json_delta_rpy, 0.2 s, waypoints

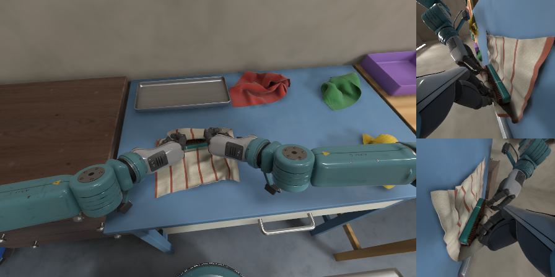R 493 -69 834, 85 2 -53, 6 99 13, 0, tips 15 42 122, 21 55 124, 4 53 123. L 486 61 832, 85 -2 -53, -6 99 -13, 0, tips 12 -41 124, 22 -49 125, 4 -54 125. Base. Head -6 54. Camera 179 -7 1260, 58 -6 -81, -10 -99 0

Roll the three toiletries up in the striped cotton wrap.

{"right": {"position": {"x": -0.1, "y": 0.2, "z": 0.0}, "thumb": {"thumb_x": 1.3, "thumb_y": 7.1, "thumb_z": -2.7}, "index": {"index_x": -1.1, "index_y": -6.0, "index_z": -2.8}, "middle": {"middle_x": 0.0, "middle_y": -0.6, "middle_z": -0.3}}, "left": {"position": {"x": -0.6, "y": 1.5, "z": -0.1}, "rotation": {"roll": 0.0, "pitch": 0.5, "yaw": 0.0}, "grip": 0.17, "thumb": {"thumb_x": 2.9, "thumb_y": 13.1, "thumb_z": 0.0}, "index": {"index_x": -0.6, "index_y": -16.5, "index_z": 0.5}, "middle": {"middle_x": 0.0, "middle_y": -12.7, "middle_z": 0.0}}}
